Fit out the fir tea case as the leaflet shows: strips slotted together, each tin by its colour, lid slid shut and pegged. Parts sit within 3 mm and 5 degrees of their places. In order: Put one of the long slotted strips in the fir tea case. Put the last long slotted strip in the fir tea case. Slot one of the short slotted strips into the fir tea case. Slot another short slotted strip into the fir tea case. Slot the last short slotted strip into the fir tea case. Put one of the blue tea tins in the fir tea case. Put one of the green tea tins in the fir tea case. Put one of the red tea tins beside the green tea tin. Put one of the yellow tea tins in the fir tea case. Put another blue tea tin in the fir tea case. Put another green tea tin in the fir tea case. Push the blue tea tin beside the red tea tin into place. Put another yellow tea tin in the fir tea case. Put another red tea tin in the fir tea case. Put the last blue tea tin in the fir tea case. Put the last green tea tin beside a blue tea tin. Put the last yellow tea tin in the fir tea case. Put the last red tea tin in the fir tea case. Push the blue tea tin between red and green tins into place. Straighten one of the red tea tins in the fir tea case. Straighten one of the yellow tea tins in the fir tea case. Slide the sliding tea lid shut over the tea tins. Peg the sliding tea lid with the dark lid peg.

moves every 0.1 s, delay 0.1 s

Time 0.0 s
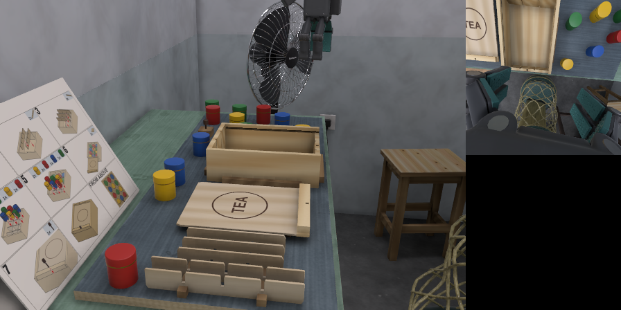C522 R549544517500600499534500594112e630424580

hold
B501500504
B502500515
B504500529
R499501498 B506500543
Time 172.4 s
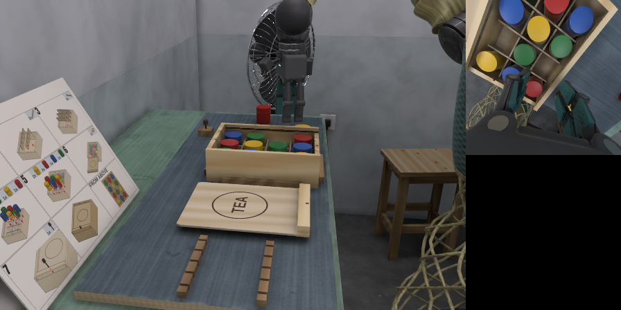C522 R536580521500600500481500598057e576454612

R516501530500483500500
R516503530500483500500
R515505529501484499500e521520533
R513507525501485500500e518520528
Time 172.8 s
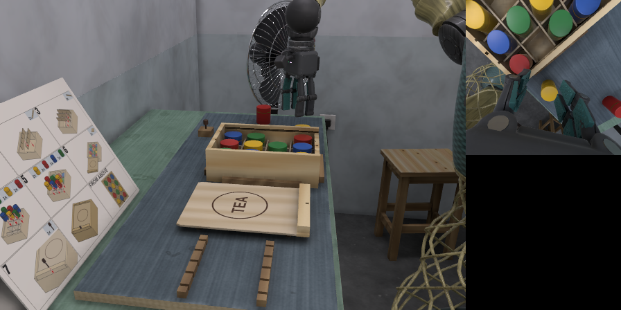C522 R543581534500600499456501590057e587462629

R510511518501489500500e512516520
R507512512501493500500e505511510
R503509505e499505503
R501506501e497502500
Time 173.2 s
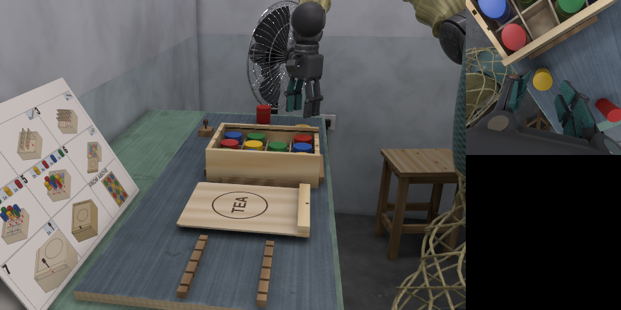C522 R548585543500600499441500581057e593469639

hold
hold
hold
hold
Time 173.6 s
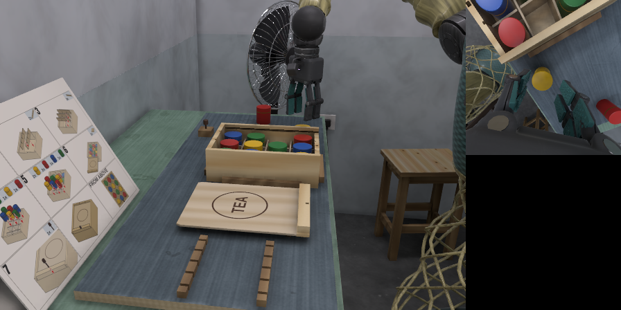C522 R548586543500600500441500580057e592470639

hold
R501506500
R501513500
R501517499
R500517499e489506496
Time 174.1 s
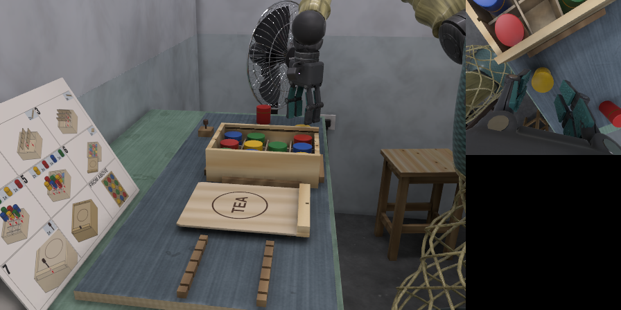C522 R548590543500600500441500580057e591470638

R500513500e492506498
R500508500e496503499
Re499501499
R501500499
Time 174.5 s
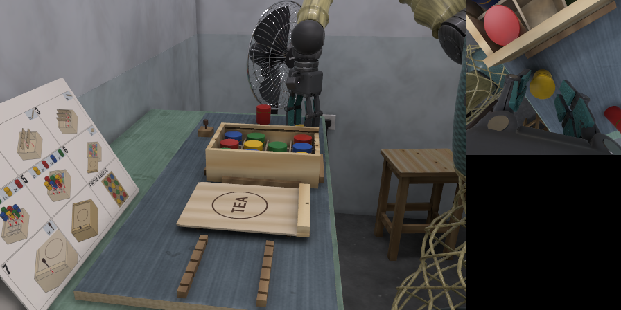C522 R548595543500600500441500580057e587472637

R501499499500500500460
R500500500500500500460
R500500500500500500460
R500500500500500500460
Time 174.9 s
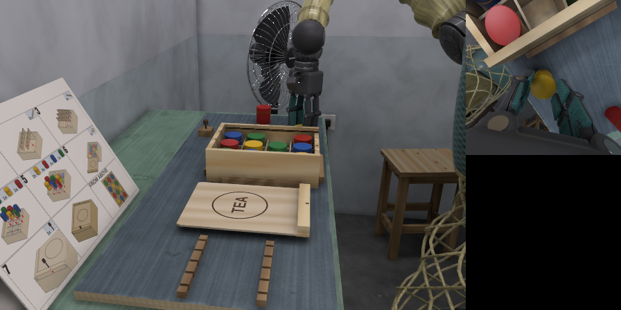C522 R548595543500600500441500580044e587472637

R500500500501500500490
R500500500501500500490
R500500499500500500490
hold
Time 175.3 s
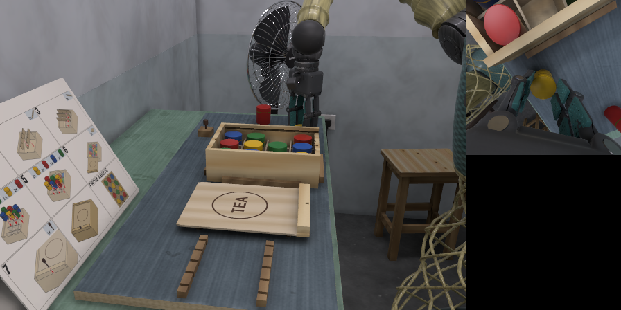C522 R548595543500600500441500580043e587472636

hold
hold
hold
R500494500
R500486500
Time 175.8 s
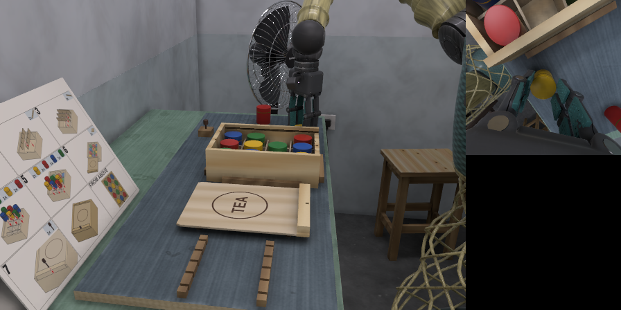C522 R548595543500600500441500580043e587472636

R501474499e515495507
R501465498500499500500e519493507
R499459497500497500500e519490504
R496459494500495499500e514488500
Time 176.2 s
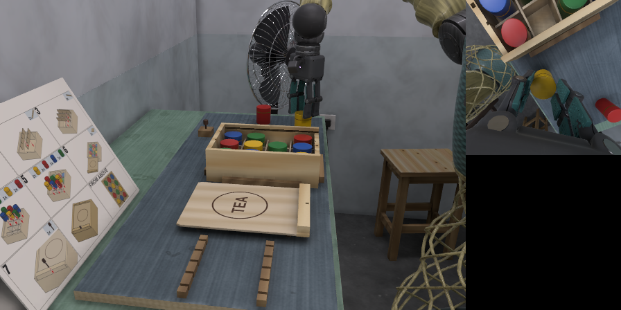C522 R548583543500600500440500580043e593470639

R491468487501489499500e500488492
R487479481501484500500
R484489479500482500500
R484494479500482499500
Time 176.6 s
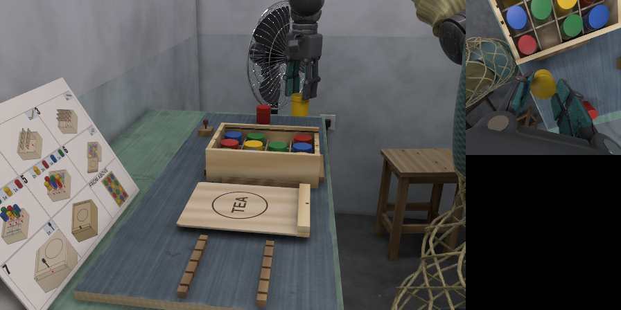C522 R544570537500600501426499567043e594464636

R485497480500482500500
R485499479499482500500e479500485
R485500479499481500500e479502486
R485501480500482500500e479501484
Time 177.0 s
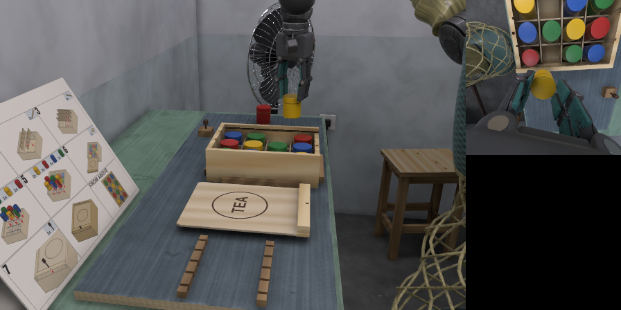C522 R537569528501600501410501545043e585462628

R486503481500483500500
R487504482499484500500
R490505486499488500500
R493505491500492500500
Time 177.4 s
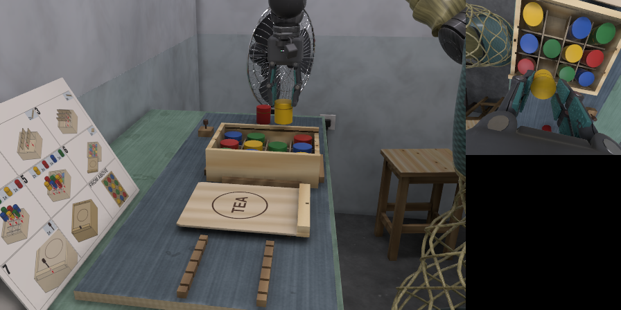C522 R531571520501600500402501521043e576462620

R497504495500495501500
R499504498
hold
R500501499
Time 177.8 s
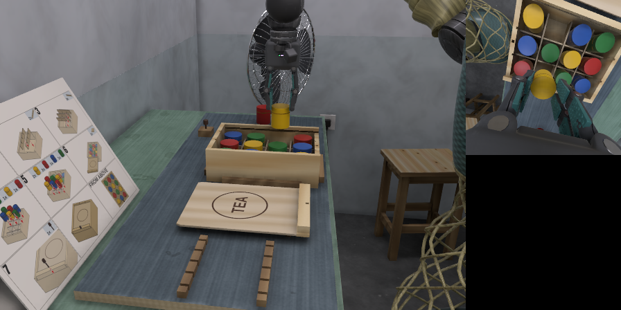C522 R530573519500600500401500515043e573463617

R500500499
hold
hold
hold
hold
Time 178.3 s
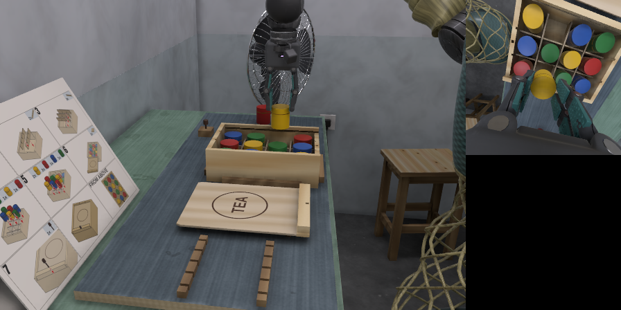C522 R530573518500600500401500515043e573463617

R501505499
R501512499499499500500
R500521499e491509499
R500527499e487511497
